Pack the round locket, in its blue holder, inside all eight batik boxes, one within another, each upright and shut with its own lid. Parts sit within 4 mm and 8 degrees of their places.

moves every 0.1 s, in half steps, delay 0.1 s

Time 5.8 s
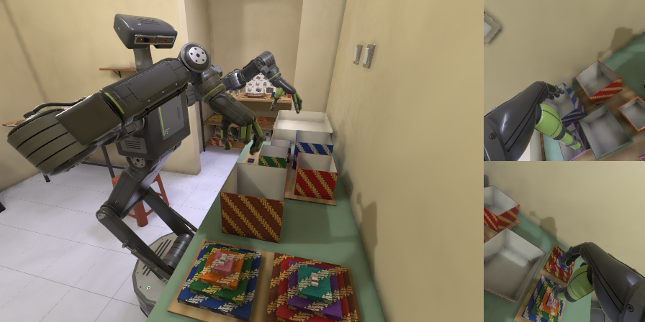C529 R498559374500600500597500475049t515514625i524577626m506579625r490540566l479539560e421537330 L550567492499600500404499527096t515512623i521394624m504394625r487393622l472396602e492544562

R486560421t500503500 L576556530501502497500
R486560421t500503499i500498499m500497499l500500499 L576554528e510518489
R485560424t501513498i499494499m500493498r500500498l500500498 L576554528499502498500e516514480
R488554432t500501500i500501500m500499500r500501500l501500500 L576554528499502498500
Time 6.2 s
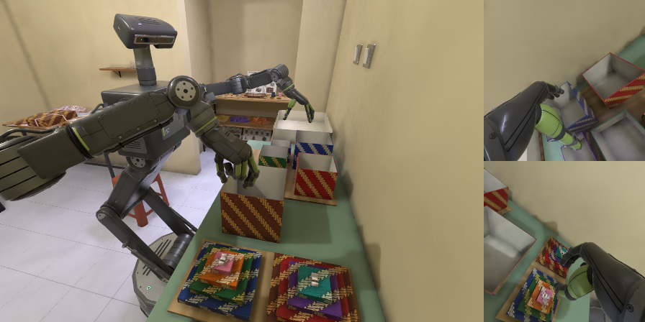C529 R495573356500600500597500475039t515520624i524573625m506574625r490540566l478539560e406546327 L567579498499600501404499529096t515512623i521394624m504394625r487393622l472396602e494549560

R489546441i500502501m500502501 L574554527
R490532454500500500500m500503501r500500501l500500501 L566546522499502498500
R493524469 L556540522
R497512483 L544530517
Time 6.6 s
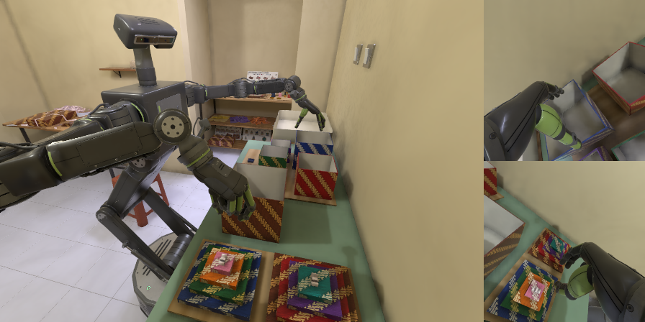C529 R493584343500600500597500475037t515522624i524573626m506573625r490540566l479539560e397550327 L583591504499600500405499530096t515512623i521394624m504394625r487393622l472396602e498554554

R497504492t500499500 L531520511
L516510507
L507502503
L501498502
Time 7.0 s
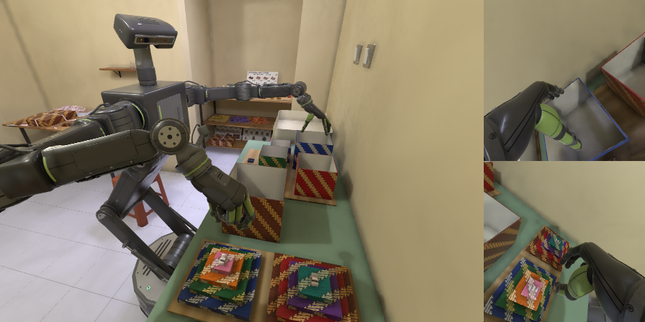C529 R493586340500600500597500475038t515521624i524574626m506573625r490540566l478539560e395551327 L590597506499600500405499531096t515512623i521394624m504394625r487393622l472396602e501556549

hold
L498498501
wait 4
R497496502
L497496502
R497496502
L497496502
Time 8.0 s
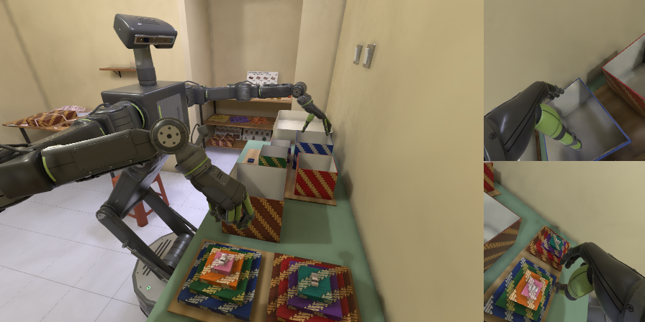C529 R493586340500600500597500475038t515520624i524574626m506573625r490540566l478539560e395551327 L591597506500600500405500530096t515512623i521394624m504394625r487393622l472396602e501556549

hold
hold
L496502509
L495508518
L494510520
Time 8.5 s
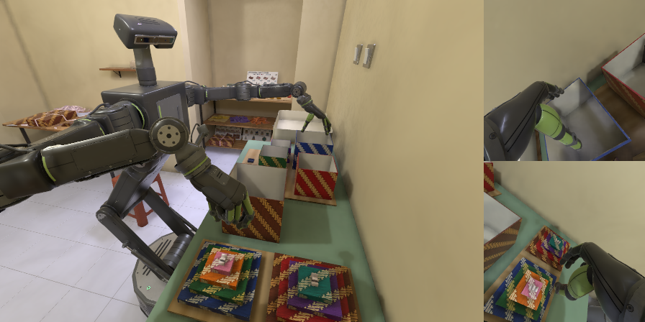C529 R493586340500600500597500475038t515520624i524574626m506573625r490540566l478539560e395551327 L591597507500600500405500530096t515512623i521394624m504394625r487393622l472396602e500556549

L495512518
L495520510
L498530504
L498540501
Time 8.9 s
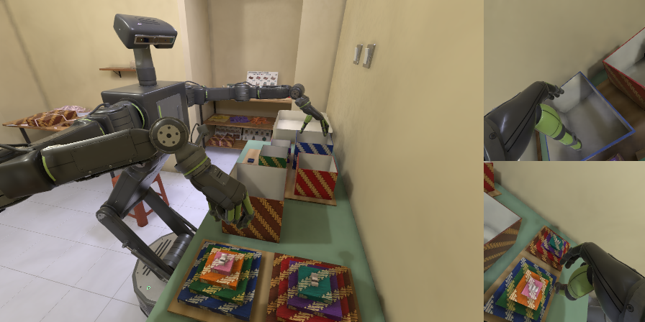C529 R493586341500600500597500475038t515520624i524574626m506573625r490540566l478539560e395551327 L590601511500600500405500530096t515512623i521394624m504394625r487393622l472396602e499558552

L498546501
L498538501
L498528501e497506499
L497516499
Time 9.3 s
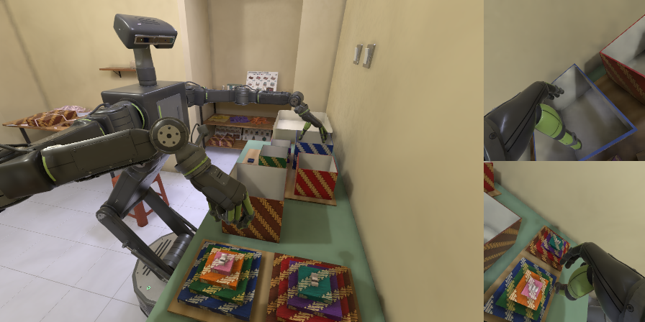C529 R493586340500600500597500475038t515520624i524574626m506573625r490540566l478539560e395551327 L590610511499600500405499531096t515512623i521394624m504394625r487393622l472396602e499562551

L498506501
L498502501
hold
hold
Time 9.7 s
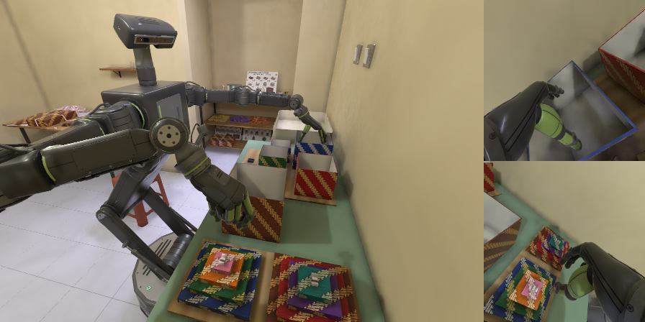C529 R493586340500600500597500475038t515520624i524574626m506573625r490540566l478539560e395551327 L590613510500600500405500530096t515512623i521394624m504394625r487393622l472396602e499562551

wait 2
Lt501511496m500485496
Lt502518492m500482495
Lm500484495
Lm500490497
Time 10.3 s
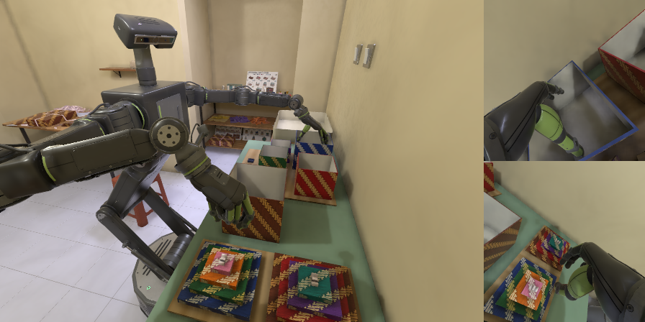C529 R493586340500600500597500475038t515520624i524574626m506573625r490540566l478539560e395551327 L590613510500600500405500530096t517523619i521394624m504378621r487393622l472396602e499562551

Lt500507495m500493498
Lt500507496m500494498
Lt500507495m500491496
Lt497506496m501488494
Lt494506495m501485491
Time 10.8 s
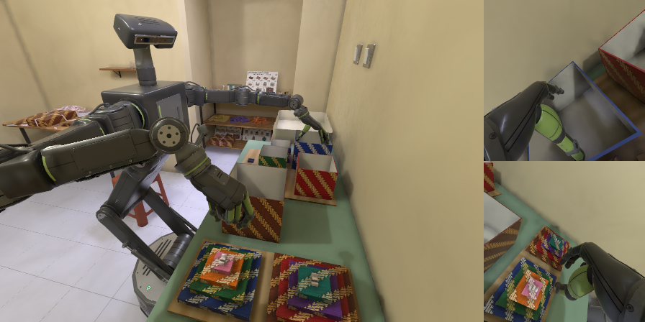C529 R493586340500600500597500475038t515520624i524574626m506573625r490540566l478539560e395551327 L590613510500600500405500530096t516526617i521394624m504373621r487393622l472396602e499562551

Lt491506495m500484489
Lt491506494m499484489
Lt494506495m498484489
hold
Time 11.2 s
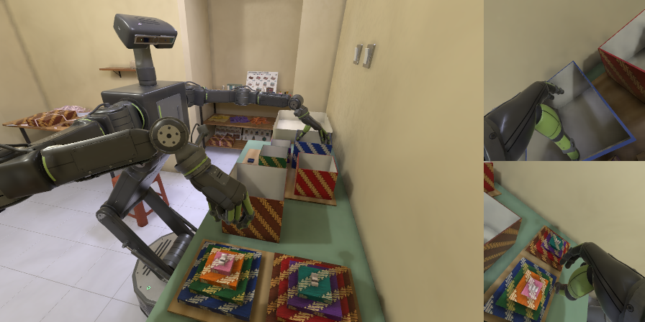C529 R493586340500600500597500475038t515520624i524574626m506573625r490540566l478539560e395551327 L590613510499600500405499530096t507523617i521394624m505369619r487393622l472396602e499562551

L498490501
L498482501
L498466501
L497450502
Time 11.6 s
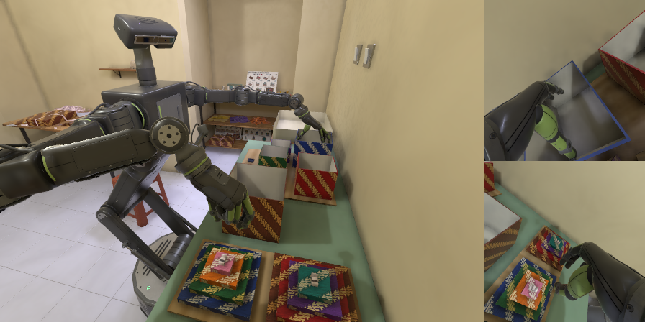C529 R493586340500600500597500475038t515520624i524574626m506573625r490540566l478539560e395551327 L590611510499600500405499530096t504520618i521394624m503366617r487393622l472396602e499562551

L496426500
L497410499
L497400499
L493402497
